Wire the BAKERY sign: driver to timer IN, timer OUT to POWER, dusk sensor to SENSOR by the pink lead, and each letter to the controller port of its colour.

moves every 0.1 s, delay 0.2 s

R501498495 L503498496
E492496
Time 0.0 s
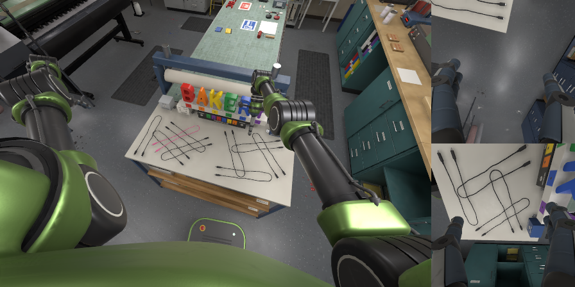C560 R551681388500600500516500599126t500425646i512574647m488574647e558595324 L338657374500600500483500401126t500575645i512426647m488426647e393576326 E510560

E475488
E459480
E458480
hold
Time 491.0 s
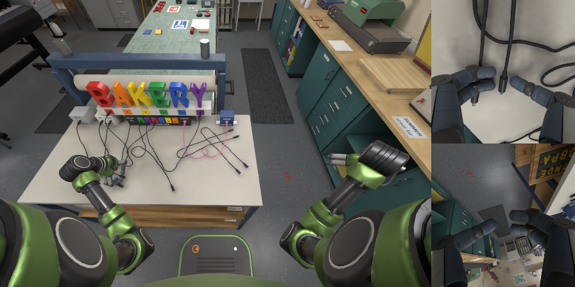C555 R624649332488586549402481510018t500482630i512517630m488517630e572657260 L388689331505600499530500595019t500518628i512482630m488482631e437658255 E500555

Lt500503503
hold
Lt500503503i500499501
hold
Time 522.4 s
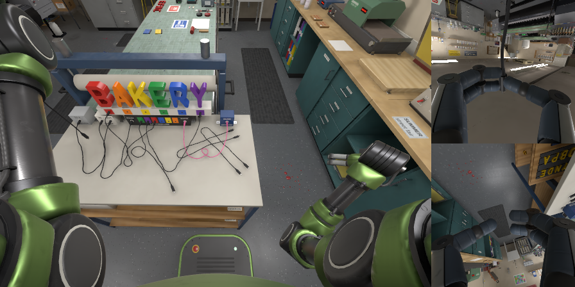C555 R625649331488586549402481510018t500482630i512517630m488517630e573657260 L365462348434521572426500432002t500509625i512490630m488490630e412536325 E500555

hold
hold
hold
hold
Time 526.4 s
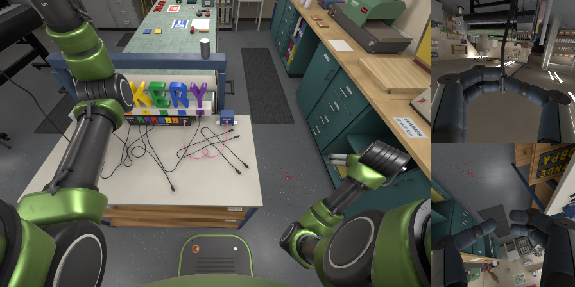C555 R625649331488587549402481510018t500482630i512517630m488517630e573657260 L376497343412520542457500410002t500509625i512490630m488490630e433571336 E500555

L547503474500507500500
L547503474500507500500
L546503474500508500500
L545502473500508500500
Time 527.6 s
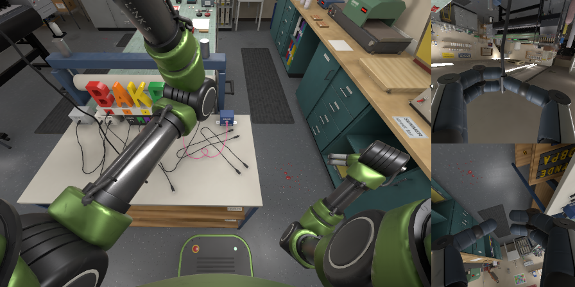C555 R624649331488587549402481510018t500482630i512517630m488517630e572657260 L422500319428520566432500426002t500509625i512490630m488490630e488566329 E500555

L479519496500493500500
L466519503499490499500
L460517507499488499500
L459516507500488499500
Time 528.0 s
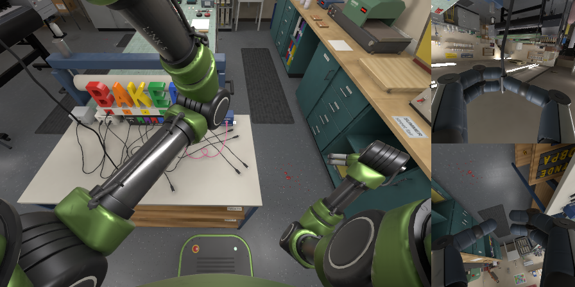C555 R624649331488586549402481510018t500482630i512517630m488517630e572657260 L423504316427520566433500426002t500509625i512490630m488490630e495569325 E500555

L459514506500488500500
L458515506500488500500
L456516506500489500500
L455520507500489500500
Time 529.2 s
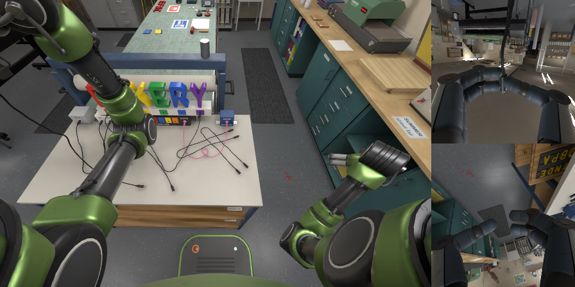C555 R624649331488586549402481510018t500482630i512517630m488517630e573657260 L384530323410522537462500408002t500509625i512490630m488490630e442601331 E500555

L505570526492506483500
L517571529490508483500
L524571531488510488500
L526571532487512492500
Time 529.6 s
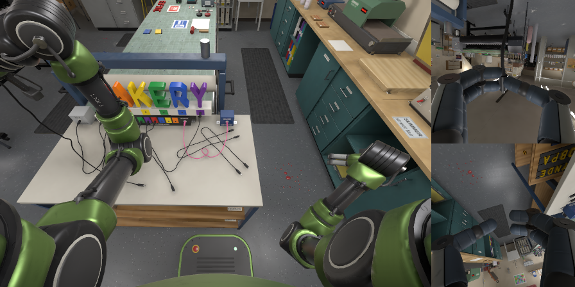C555 R625648331488586549402481510018t500482630i512517630m488517630e573657260 L381552330415537536461499408002t500509625i512490630m488490630e435615323 E500555

L526571531486516495500
L526571531486521495500
L526571531486525494500
L526571531486527492500
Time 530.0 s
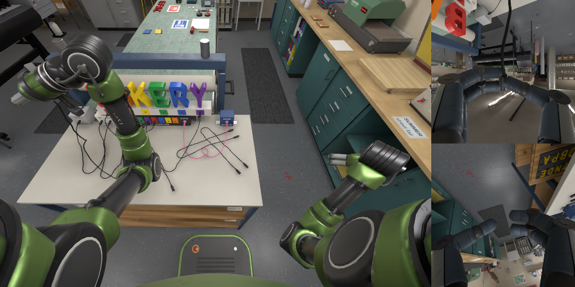C555 R624649331488587549402481510018t500482630i512517630m488517630e573657260 L388575341424550541448491415002t500509625i512490630m488490630e441629313 E500555

L526570531485528491500
L525570531485527489500
L525570532484526488500
L525571532483524486500
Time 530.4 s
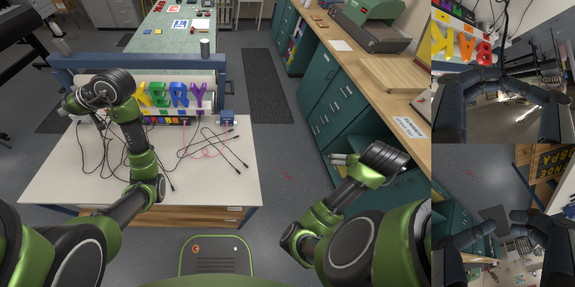C555 R624649331488586549402481510018t500482630i512517630m488517630e573657260 L397597352442563551425484435002t500509625i512490630m488490630e445642299 E500555

L525571533482522486500
L526571533481520486500
L526570533482517488500
L526571532483514490500
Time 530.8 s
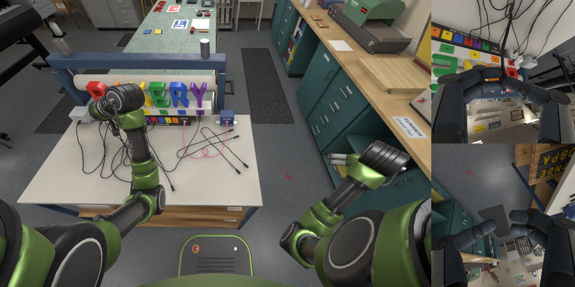C555 R624649331488586549402481510018t500482630i512517630m488517630e573657260 L405620363465579550409486460002t500509625i512490630m488490630e445647291 E500555

L525571533482513491500
L524572533480514491500
L523571535478515490500
L521571536476516489500
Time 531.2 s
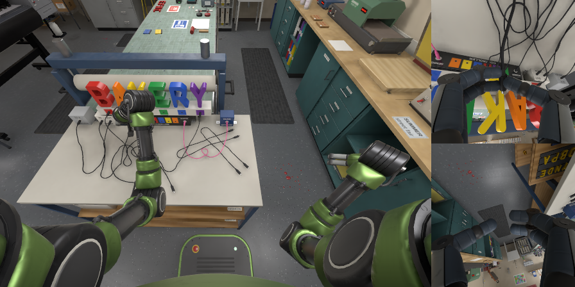C555 R624649331488586549402481510018t500482630i512517630m488517630e573657260 L414643373482591537403490478002t500509625i512490630m488490630e445648289 E500555

L519569539476516489500
L516566540477515490500
L511555537482512492500
L507542531487509494500
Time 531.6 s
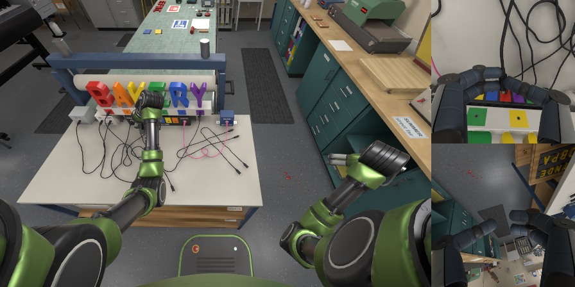C555 R624649331488586549402481510018t500482630i512517630m488517630e573657260 L421666385498599513400498496002t500509625i512490630m488490630e445644296 E500555

L503525520
L501511510
hold
hold
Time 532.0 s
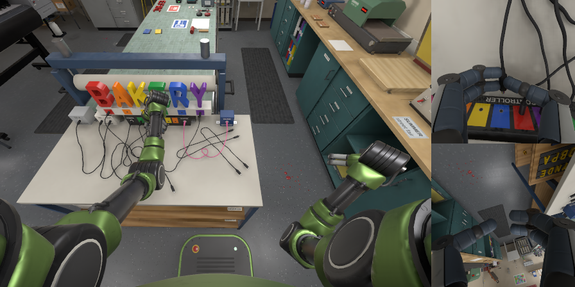C555 R624649331488587549402481510018t500482630i512517630m488517630e573657259 L424680394505600498400505505002t500509625i512490630m488490630e444634307 E500555

hold
hold
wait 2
L499499500
L498499500
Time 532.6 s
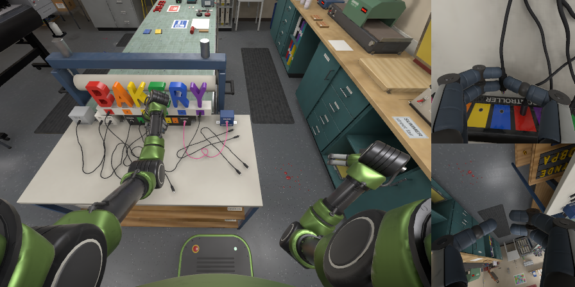C555 R624649331488586549402481510018t500482630i512517630m488517630e573657260 L424680394505600498400505506002t500509625i512490630m488490630e444634308 E500555

hold
hold
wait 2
L500500508502501500500
L500500516505502500500
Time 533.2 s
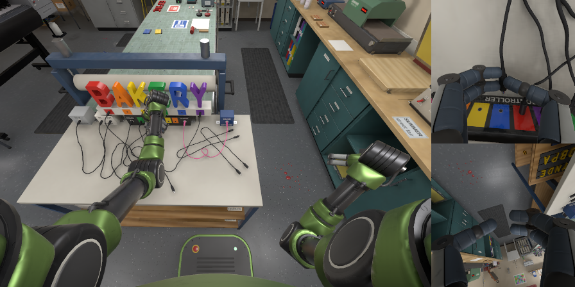C555 R624649331488586549402481510018t500482630i512517630m488517630e573657260 L424680395505600498400505506002t500509625i512490630m488490630e444633309 E500555

L501500523506503499500
L501500524506503499500
L501500521
L500500516503501500500
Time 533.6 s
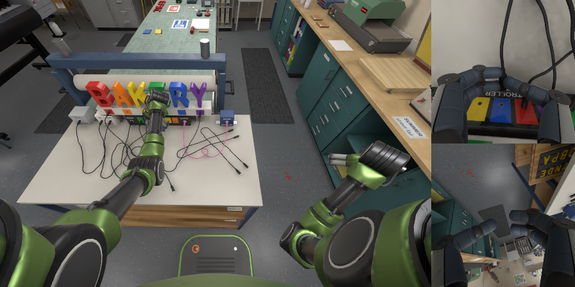C555 R624649331488586549402481510018t500482630i512517630m488517630e573657260 L424681400505600502400505508002t500509625i512490630m488490630e444632310 E500555

L500499512
L500499509
L500498508
L500498507
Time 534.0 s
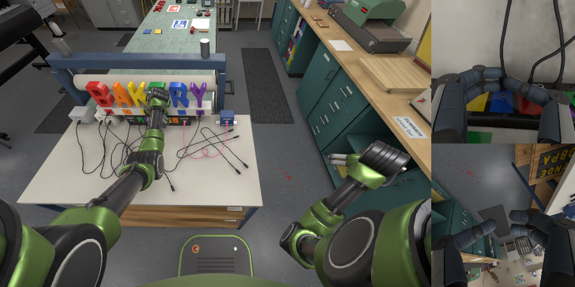C555 R624649331488586549402481510018t500482630i512517630m488517630e573657260 L424681405505600505401505509002t500509625i512490630m488490630e444628314 E500555

L500497508
L500497508
L500497507
L500497506
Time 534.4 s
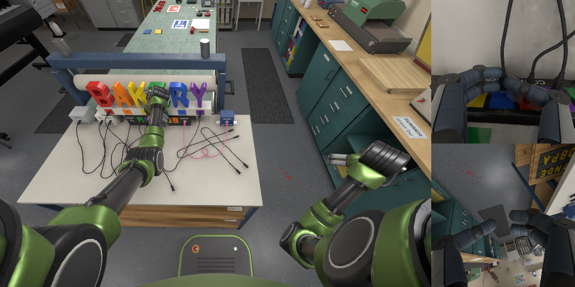C555 R624649331488586549402481510018t500482630i512517630m488517630e573657260 L424681408505600505401505510002t500509625i512490630m488490631e444625317 E500555

hold
hold
hold
hold
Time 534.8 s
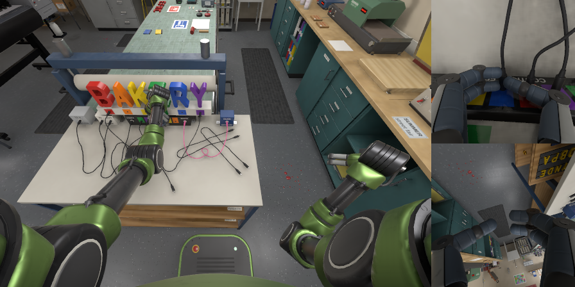C555 R624649331488586549402481510018t500482630i512517630m488517630e573657260 L424681409505600505401505509002t500509625i512490630m488490631e444624318 E500555

L500498500
L500498499
L500499498t500489494i500511493m500513492
Lt500500501i500501498m500502497
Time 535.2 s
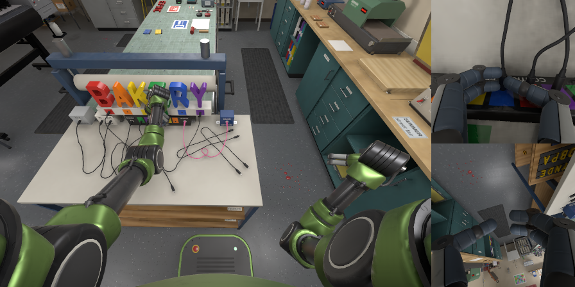C555 R624649331488586549402481510018t500482630i512517630m488517630e573657260 L424681409505600506401505509002t500509625i512490630m488490631e444624318 E500555

Lt500508504i500494500m500495499
Lt500509504i500493500m500493499
Lt500509504i500493500m500493500
Lt500505502i500497501m500496501
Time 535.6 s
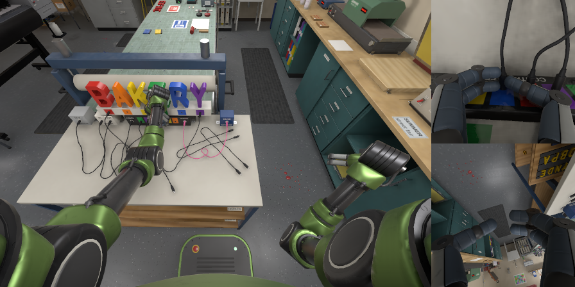C555 R624649331488586549402481510018t500482630i512517630m488517630e573657260 L424680408505600506401505510008t500512627i512488630m488488630e444625317 E500555

Lt500501501m500499501
Lt500499500
hold
L499499499
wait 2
L499489494
L501478488t500504500i500496500m500496500
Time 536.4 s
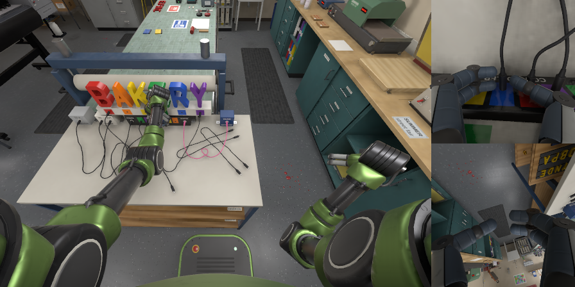C555 R624649331488586549402481510018t500482630i512517630m488517630e573657260 L424681408505600506401505510018t500518630i512483631m488483631e444625317 E500555

L513466478500501500500t500507500i500493500m500493500
L528459470500502500500
L547459466500508500500
L562462468500514500500
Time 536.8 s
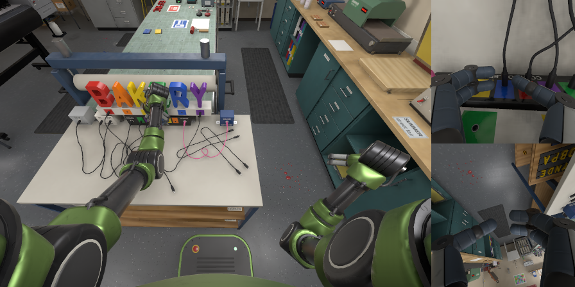C555 R624649331488587549402481510018t500482630i512517630m488517630e573657259 L426674404505600506401505510026t500522630i512479631m488479631e444627314 E500555

L572468472500520501500
L578473476500524501500
L581478479500526501500
L582482481500527501500
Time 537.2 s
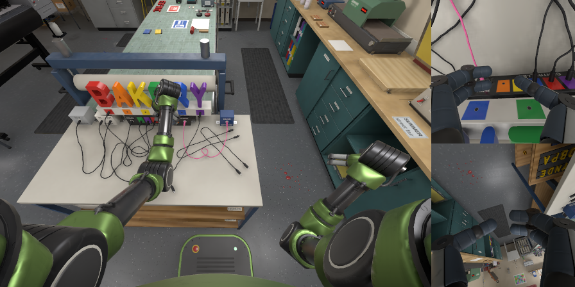C555 R624649331488586549402481510018t500482630i512517630m488517630e573657260 L444662395505600506403504524031t500525630i512476631m488476631e452635307 E500555

L583486484500528501500
L584490486500529500500
L585495488501529500500
L585499490501528500500
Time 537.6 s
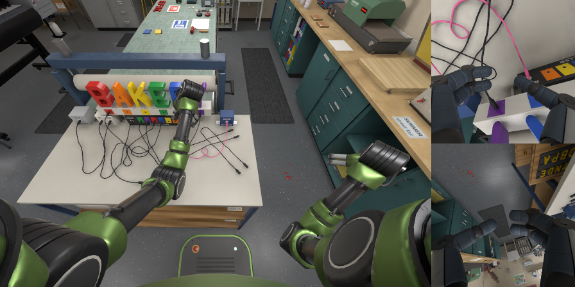C555 R624649331488586549402481510018t500482630i512517630m488517630e572657260 L471657390505600504414502552031t500525630i512476631m488476631e462637303 E500555

L585505492501528500500
L584510494501527501500
L582518497501526500500
L578528499501524500500
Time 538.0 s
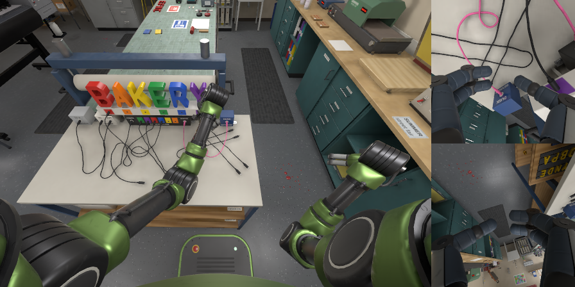C555 R624649331488586549402481510018t500482630i512517630m488517630e572657260 L498657388505600503434501576031t500525630i512476631m488476631e472637300 E500555

L568541503501518500500
L557551507501512499500
L539553509
L522547509
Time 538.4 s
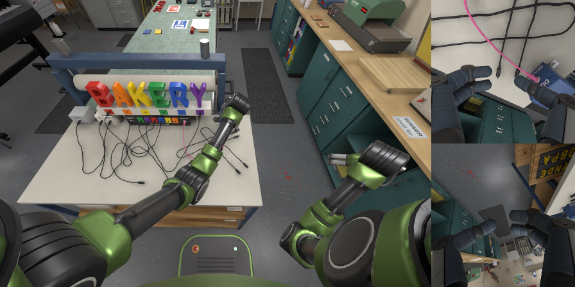C555 R624649331488586549402481510018t500482630i512517630m488517630e572657260 L522666388505600502455500589031t500525630i512476631m488476631e482633300 E500555

L509532505
hold
L499506500
hold
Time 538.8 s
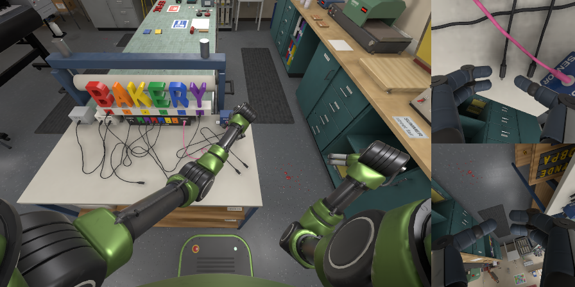C555 R624649331488586549402481510018t500482630i512517630m488517630e572657260 L530680391505600502458500591031t500525630i512476631m488476631e486630301 E500555

L498500500500500500500
hold
hold
L500509499500501500500t500495500i500505500m500505500
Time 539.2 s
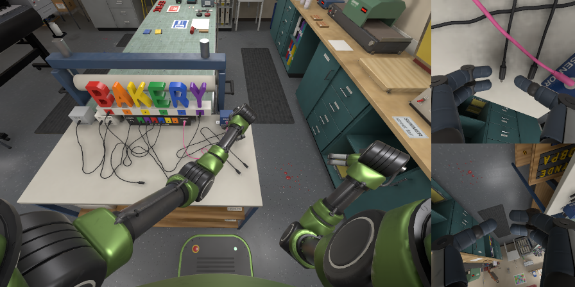C555 R624649331488586549402481510018t500482630i512517630m488517630e572657260 L530681391506600502458500591031t500525630i512476631m488476631e486630301 E500555

L501517499500502500500
L501521499t500495500i500505500m500505500
L501518499t500497498i500503499m500503499
L500513499t500499500i500501500m500501500
